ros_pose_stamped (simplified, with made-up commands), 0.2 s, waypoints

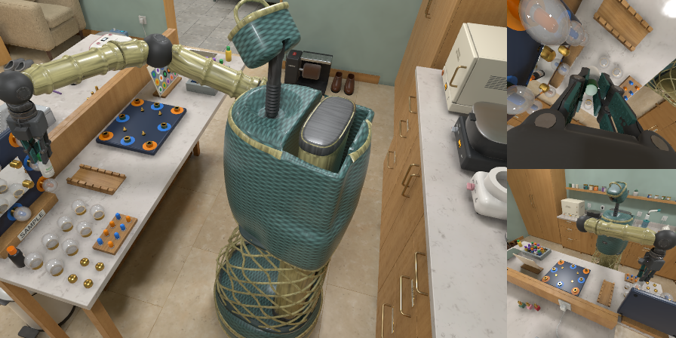R 622 416 282, 8 5 -100, -86 -51 -9, 18. Base. Camera -305 829 1015, 32 -64 -70, -89 -46 2
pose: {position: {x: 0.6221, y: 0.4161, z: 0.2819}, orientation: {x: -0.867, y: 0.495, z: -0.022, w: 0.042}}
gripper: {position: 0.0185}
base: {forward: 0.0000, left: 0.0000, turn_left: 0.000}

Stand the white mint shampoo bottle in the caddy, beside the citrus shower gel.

pose: {position: {x: 0.6078, y: 0.3635, z: 0.2861}, orientation: {x: -0.863, y: 0.503, z: -0.018, w: 0.036}}
gripper: {position: 0.0108}
